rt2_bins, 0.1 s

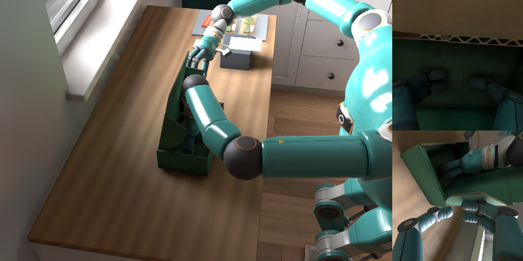R 600 -130 130, 29 82 -50, 21 45 87, 14, tips 0 -17 130, 12 14 130, -12 15 130. L 570 34 2, 4 -1 -100, 6 100 -1, 39, tips 0 29 129, 12 -27 130, -12 -27 131. Base. Camera 402 896 951, 13 -70 -71, -99 -17 -1

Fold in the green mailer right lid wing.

0 129 139 130 124 119 127 226 128 128 128 128 128 128 128 128 128 128 128 128 128 128 128 173 128 128 128 128 128 128 128 128 128 128 128 128
